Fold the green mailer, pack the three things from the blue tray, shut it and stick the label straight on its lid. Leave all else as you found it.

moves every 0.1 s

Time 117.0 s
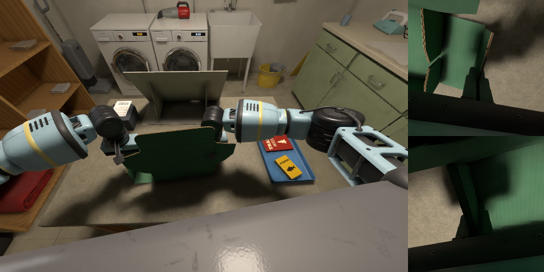C552 R508642334500600500401500485009e579571309 L431632321498600500401498485002e380565266 E490552

L501496501499499507500
L505490501498499513500
L509483502498499513500e518487522
L513477503498500510500
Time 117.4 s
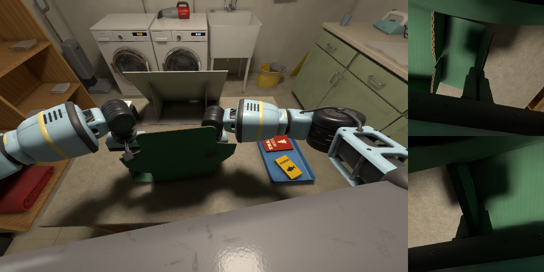C552 R508642333499600500401499486009e579571309 L434626321483598497403482485002e385562271 E490552

L518475503499500508500
L523476504499499505500
L526480505500499502500
L527484505
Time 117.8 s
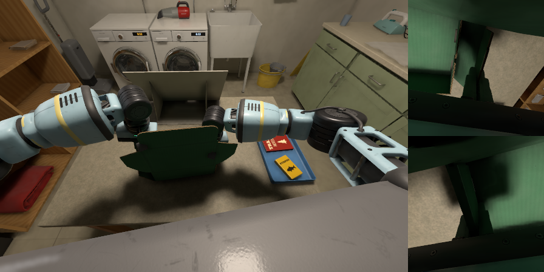C552 R508642334499600500401499486010e580571309 L442617322476597496404476485002e394558279 E490552

L527489505500500500500
L524494504500500500520
L515498502
hold
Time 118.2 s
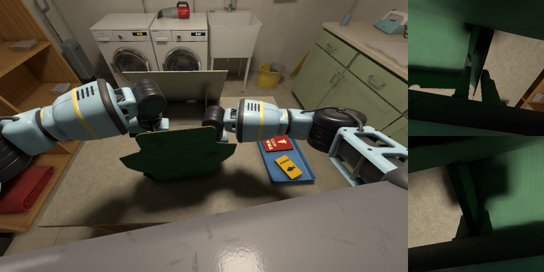C552 R508642333499600500401499486009e579571309 L451614324475597496404475485023e401557283 E490552

hold
L496500500501500497508
L477495497502500488500
L456490493503500478500
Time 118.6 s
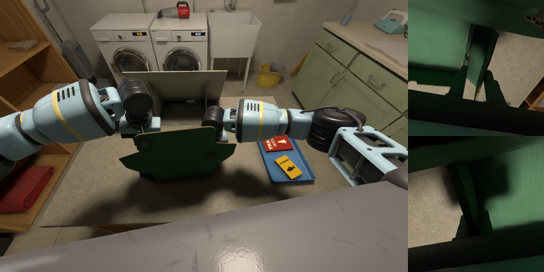C552 R508642333499600500401499485009e579571309 L445612323487599498402487484031e394557280 E490552

L442490490504500471506
L438496489505500469500e436503429
L441507491505500471506
L450520493505500474500
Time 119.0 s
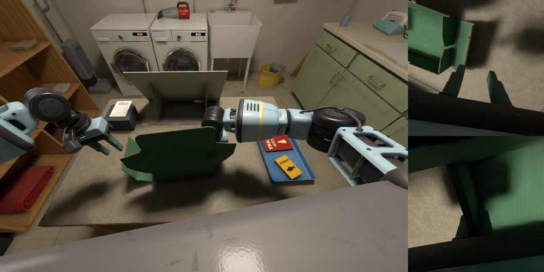C552 R508642334500600500401500486009e579571309 L420613319530595505406530485043e368559252 E490552

L470532496504500477508
L499537501504500478500
L526534505504500478510
L544523508504500479500e510525505
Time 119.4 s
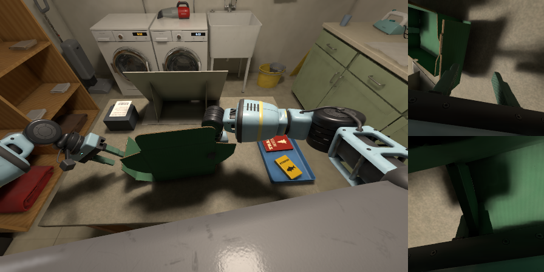C552 R508642334500600500401500486009e579571309 L422627319560580510421561487061e366569242 E490552

L552511509503500483497e513521511
L552503509501500489500e514516514
L546499507501500495496e513510515
L536499506500500500500e510505514
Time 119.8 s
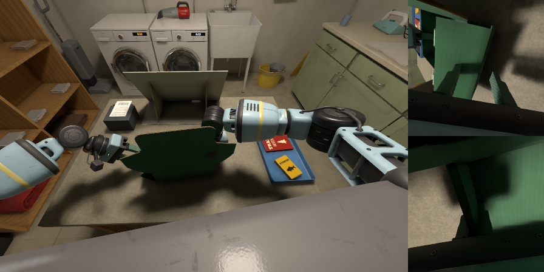C552 R508642334500600500401500486009e579571309 L443628323571570512431572489054e371576248 E490552

L528499504499500503496e509501514
L522498504499500504500e508499514
L520498503499500507500e508496515
L515501502498500512500e508492518
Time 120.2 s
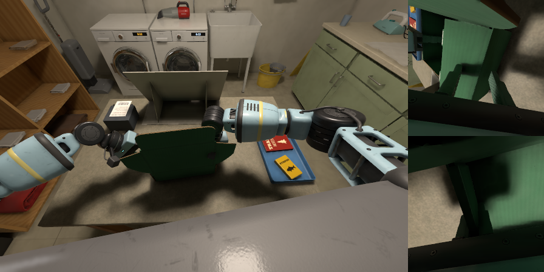C552 R508642334500600500401500486009e579571309 L452627324566574511427567488050e375576254 E490552

L510503502497500517500
L506506501496500523500
L502510501495500527494
L499514500495500528500
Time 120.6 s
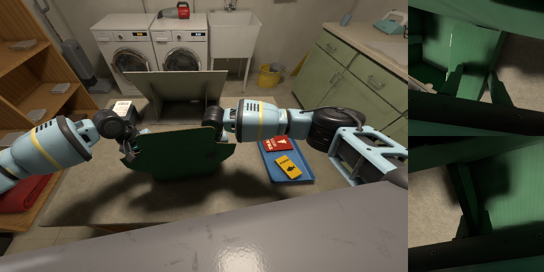C552 R508642334500600500401500486009e579571309 L454630325535593506408536485044e381570265 E490552

L497517500495500528496
L498519500495500528500
L498520500496500523500
L497520500498500512500
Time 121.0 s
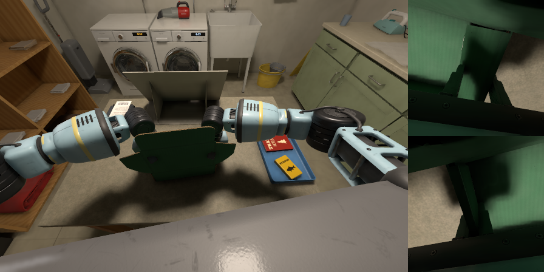C552 R508642334500600500401500486009e579571309 L454637324503600501401503484042e394568276 E490552

L494518499499500504494e505503502
L492512499
L492505499500500500493
L493501499
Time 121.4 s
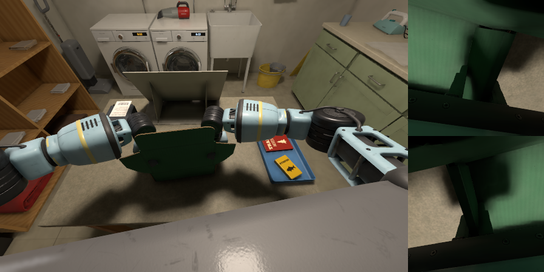C552 R508642334500600500401500485009e579571309 L452641324501600500401501484031e394569276 E490552

L492499499500500501489
L492498500
L492499500499499501490
L494499500499499502490
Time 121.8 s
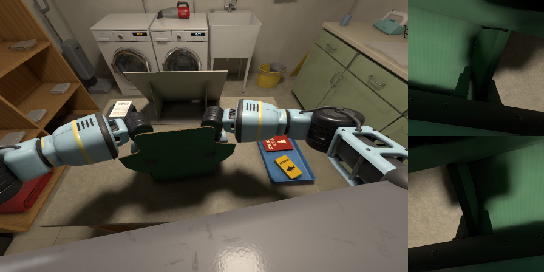C552 R507642334499600500401499486009e579571309 L451641324502600500401502485018e393568276 E490552

L496500500499499502490
L498500500499499502491
L499500501500499501493
L501500501500500501495
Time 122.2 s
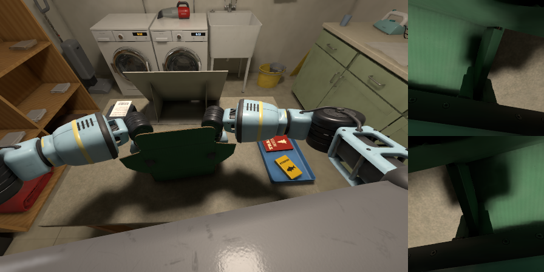C552 R508642334500600500401500486009e579571309 L450641324500600500401500484009e393568276 E490552

L500500501500500500495
L500500500500499500495
L500500500
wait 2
L500501501500499500507
